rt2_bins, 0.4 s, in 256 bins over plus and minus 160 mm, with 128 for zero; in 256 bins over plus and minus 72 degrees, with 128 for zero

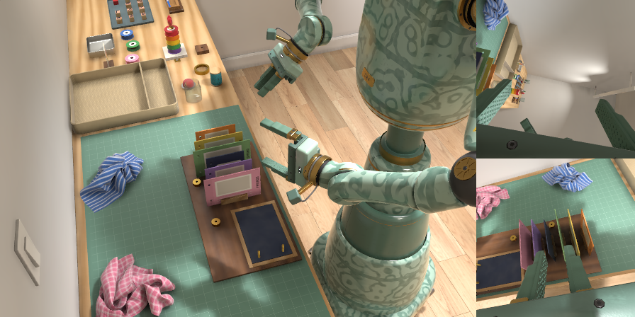R 368 -163 296, 71 0 -70, 0 -100 -1, 24. L 433 104 343, 58 -82 0, 1 0 100, 110. Base. Camera 678 912 1125, -15 -70 -70, -96 26 -5

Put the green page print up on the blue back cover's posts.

0 128 128 123 128 128 128 200 128 128 123 128 128 128 0 128 128 128
